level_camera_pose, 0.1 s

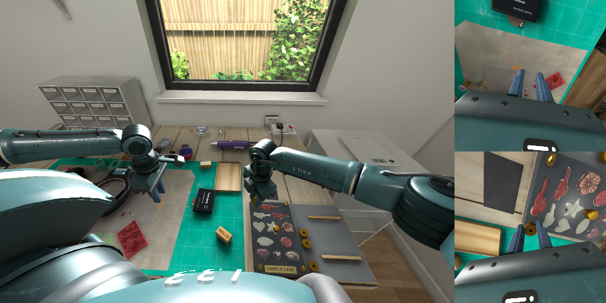R 99 491 328, 1 100 -1, 44 -1 -90, 25. L -215 434 307, -2 100 -2, -9 -2 -100, 24. Base. Head 28 40. Camera 547, 0 64 77, 100 0 0
R525623332501600499544499410025 L446608327498600498491498400024 B500500500 E500500

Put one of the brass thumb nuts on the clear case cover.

R525623332501600499544499410015 L446609327 E499500
